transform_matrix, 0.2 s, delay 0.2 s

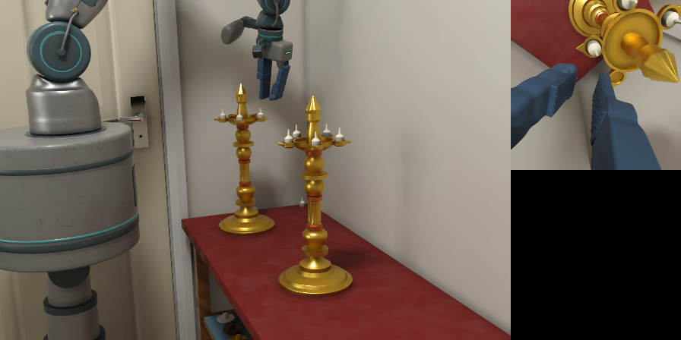R 546 70 363, 0 25 -97, -44 87 23, 21. Base. Camera -74 -1373 520, 36 90 -22, 92 -38 -3
matrix: -0.900 -0.436 0.004 0.546 -0.421 0.871 0.254 0.070 -0.115 0.227 -0.967 0.363; gripper: 0.021
base: 0.000 0.000 0.000

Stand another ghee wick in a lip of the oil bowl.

matrix: -0.451 -0.871 -0.195 0.576 -0.892 0.435 0.121 0.065 -0.021 0.229 -0.973 0.360
